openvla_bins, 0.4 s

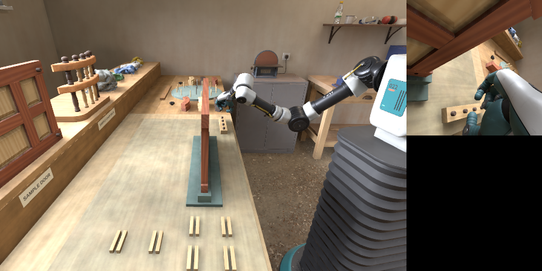R 114 -127 1217, 10 71 70, -79 -37 48, 11, tips 17 28 106, 17 66 107, 6 43 74, -10 40 66, -21 39 59. Base. Camera 598, 1 -90 -44

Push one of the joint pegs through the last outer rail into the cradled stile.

129 166 189 137 142 104 35 128 128 128 128 128 128 128 128 128 128 128 128 128 128 128 128 128 128
